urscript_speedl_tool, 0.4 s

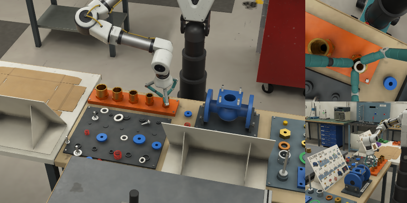R 29 1403 1665, 5 96 28, 95 5 -32, 15, tips 0 -12 164, 15 7 167, -13 5 164. Base. Camera 1445, -1 65 76, 100 2 0

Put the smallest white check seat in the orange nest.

speedl(in_tool([0.002, -0.001, 0.000, 0.00, 0.00, 0.00]), a=5)
rq_move(232)
set_thumb([0.000, -0.010, 0.005])
set_index([0.011, 0.006, 0.006])
set_middle([-0.010, 0.007, 0.005])
set_base([0.000, 0.000, 0.000])
